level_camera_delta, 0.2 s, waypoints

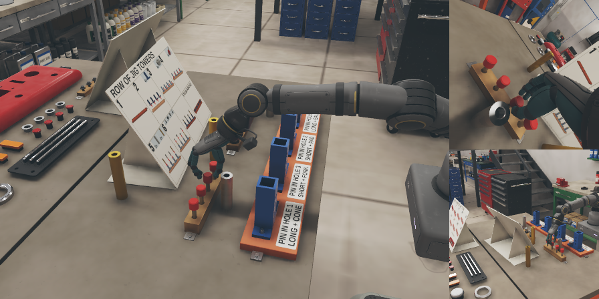R -43 561 764, 0 100 0, -100 0 2, 26, tips 13 20 104, 18 58 105, 3 58 105. Base. Camera 1521, 0 54 84, 100 0 0

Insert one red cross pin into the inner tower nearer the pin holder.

R500506500500500500488t500507500i500496500m500496500 B500500500
